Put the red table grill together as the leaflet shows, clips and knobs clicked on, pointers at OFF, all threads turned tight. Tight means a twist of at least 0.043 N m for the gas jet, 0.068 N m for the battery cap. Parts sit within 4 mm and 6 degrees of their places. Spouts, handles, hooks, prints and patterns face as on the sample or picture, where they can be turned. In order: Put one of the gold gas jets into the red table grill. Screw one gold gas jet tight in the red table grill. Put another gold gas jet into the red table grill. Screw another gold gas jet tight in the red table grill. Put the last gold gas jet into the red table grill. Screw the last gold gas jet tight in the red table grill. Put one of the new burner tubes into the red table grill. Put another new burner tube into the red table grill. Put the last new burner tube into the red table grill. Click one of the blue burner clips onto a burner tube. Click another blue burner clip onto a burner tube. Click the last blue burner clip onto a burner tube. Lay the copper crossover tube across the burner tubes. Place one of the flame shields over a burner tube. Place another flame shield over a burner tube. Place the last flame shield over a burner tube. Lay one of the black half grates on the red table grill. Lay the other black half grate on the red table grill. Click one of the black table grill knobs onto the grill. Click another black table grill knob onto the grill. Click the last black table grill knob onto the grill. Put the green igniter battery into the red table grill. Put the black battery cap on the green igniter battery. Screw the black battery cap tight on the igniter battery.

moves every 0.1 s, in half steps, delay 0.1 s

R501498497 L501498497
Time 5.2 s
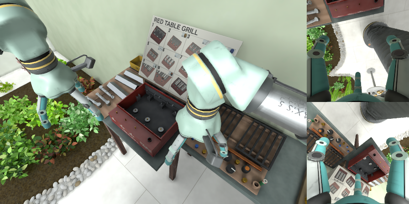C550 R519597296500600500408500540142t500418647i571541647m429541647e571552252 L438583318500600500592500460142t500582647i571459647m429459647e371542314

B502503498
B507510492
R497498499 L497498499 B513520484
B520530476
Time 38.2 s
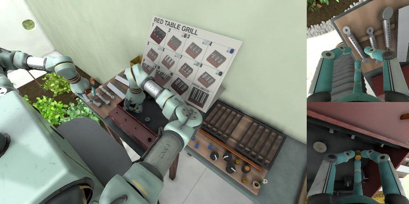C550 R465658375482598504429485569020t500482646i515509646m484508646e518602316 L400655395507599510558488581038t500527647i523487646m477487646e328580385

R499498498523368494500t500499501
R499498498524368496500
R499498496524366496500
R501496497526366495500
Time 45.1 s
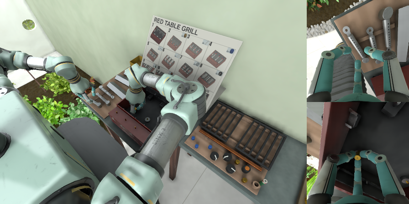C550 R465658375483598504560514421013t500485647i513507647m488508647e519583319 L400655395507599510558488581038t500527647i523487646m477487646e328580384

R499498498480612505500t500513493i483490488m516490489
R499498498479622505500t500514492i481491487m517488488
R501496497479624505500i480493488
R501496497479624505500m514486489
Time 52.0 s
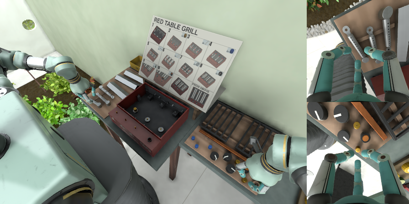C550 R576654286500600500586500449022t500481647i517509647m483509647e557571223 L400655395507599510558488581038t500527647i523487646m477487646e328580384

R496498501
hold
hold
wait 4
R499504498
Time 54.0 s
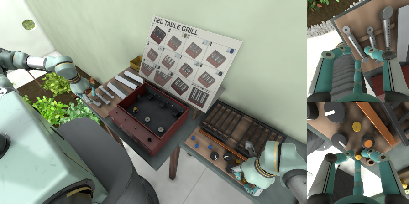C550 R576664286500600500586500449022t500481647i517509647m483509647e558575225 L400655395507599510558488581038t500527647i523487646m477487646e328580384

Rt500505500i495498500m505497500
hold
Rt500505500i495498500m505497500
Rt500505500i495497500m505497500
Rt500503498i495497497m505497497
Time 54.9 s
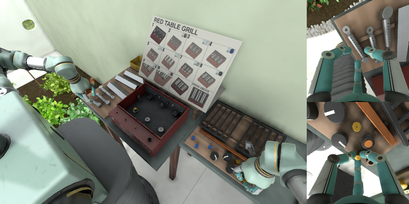C550 R576664286500600500586500449011t500487646i512507646m488506647e558576225 L400655395507599510558488581038t500527647i523487646m477487646e328580384

Rt500512494
Rm516491490
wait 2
R497494499
R497490499
R499484498
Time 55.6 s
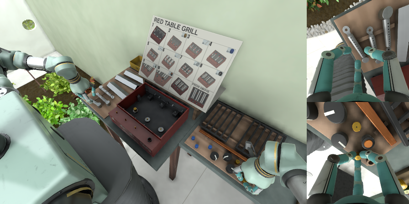C550 R576664286500600500586500449011t500487646i512507646m488506646e558575225 L400655395507599510558488581038t500527647i523487646m477487646e328580384

R499480498
R499476498
R497472499
R494466502500498500500
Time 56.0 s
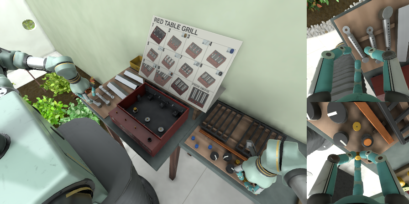C550 R576660286500600500586500449011t500487646i512507646m488506646e558574224 L400655395507599510558488581038t500527647i523487646m477487646e328580384

R486462509500492500500
R468460524500480500500
R446460540500464500500
R421458561500448500500e507470551
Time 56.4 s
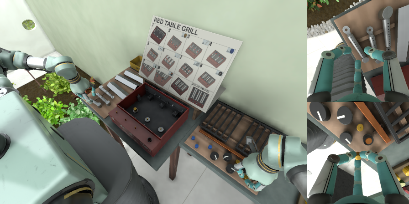C550 R572654289500600500590500456011t500487646i512507646m488506646e558571225 L400655395507599510558488581038t500527647i523487646m477487646e328580384

R403458575500436500500e507464571
R392458581500430500500
R387458585500426500500
R387460585500426500500
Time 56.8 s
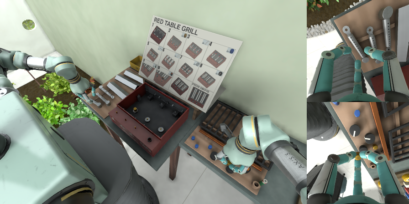C550 R556647302500600500600500493011t500487646i512507646m488506646e559564238 L400655395507599510558488581038t500527647i523487646m477487646e328580384

R387462585501424502500
R387466583501426502500
R387468583501426502500
R387470585500426500500
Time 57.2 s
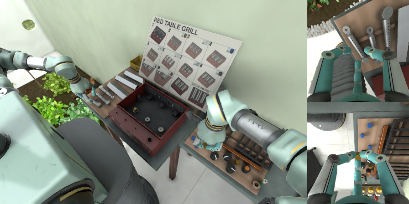C550 R536641318500600500592500539011t500487646i512507646m488506646e557559258 L400655395507599510558488581038t500527647i523487646m477487646e328580384

R389476584500426500500
R389482584500424500500
R389488582501424502500
R387496583501426502500
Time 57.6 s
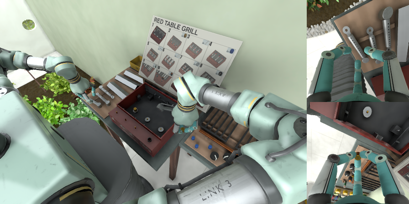C550 R513637335501600499560500580011t500487646i512507646m488506646e549555280 L400655395507599510558488581038t500527647i523487646m477487646e327580384

R389504582501426502500
R389516584503426501500
R392526581503428501500
R406534570503438501500
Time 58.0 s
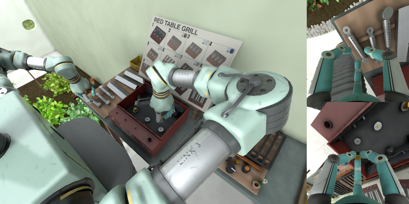C550 R495639349500600499524501597010t500487646i512507646m488506646e536556301 L400655395507599510558488581038t500527647i523487646m477487646e328580384

R422538556500448500500
R449542536500464500500
R471542520502478499500
R487542506
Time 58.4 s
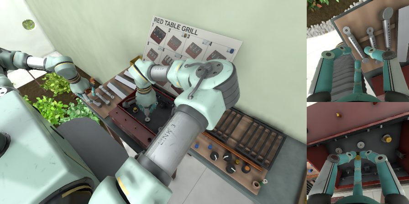C550 R482646359500600499494501600010t500487646i512507646m488506646e527562312 L400655395507599510558488581038t500527647i523487646m477487646e328580385

R496538499
R499532496
R501524497
hold
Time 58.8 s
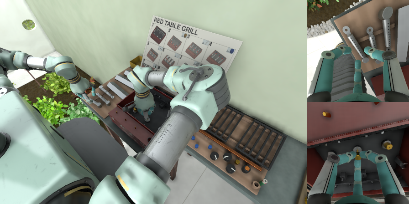C550 R481654360500600500491500600010t500487646i512507646m488506646e526566313 L400655395507599510558488580038t500527647i523487646m477487646e328580385

hold
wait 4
R501498496
R502498495i486490491
hold
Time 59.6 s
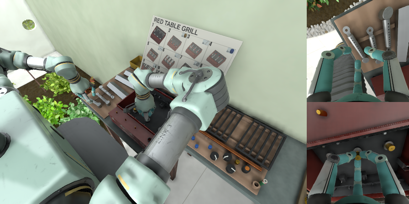C550 R482655360500600500491500600010t500487646i512507646m488506646e526567313 L400655395507599510558488581038t500527647i523487646m477487646e328580384

hold
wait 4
R499498496
R496502495i485492491
R497506497
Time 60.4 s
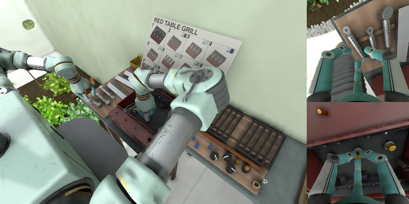C550 R482655359500600500491500600010t500487646i512506646m488506646e526567313 L400655395507599510558488581038t500527647i523487646m477487646e328580384

R499508498
R502508499
R501508497
R499506498
